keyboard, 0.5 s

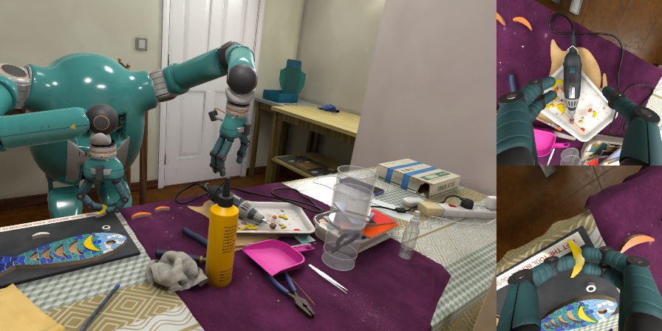R -316 430 800, 1 100 -1, 99 -1 14, 8, tips 0 -14 129, 12 11 131, -12 12 130. L -17 305 900, -4 98 19, 58 -13 81, 69, tips 0 44 145, 12 -43 147, -12 -42 147. Base. Camera 450, 3 32 95, 99 -11 0

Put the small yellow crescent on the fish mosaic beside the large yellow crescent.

R> r13 s41 e38 x8
